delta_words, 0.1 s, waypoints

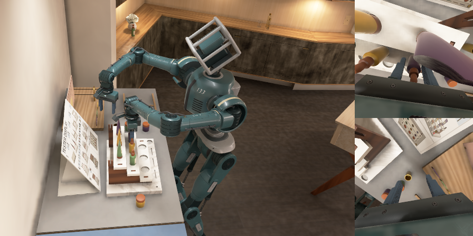R -282 1038 1490, -1 100 0, -96 0 26, 62. L -131 1075 1321, 0 100 -1, -21 1 98, 42. Base. Camera 1188, 6 58 82, 99 -10 0

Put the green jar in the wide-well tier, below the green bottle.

R right 0 tipaway 0 L up 1 tipaway 0 open 1 B500500500
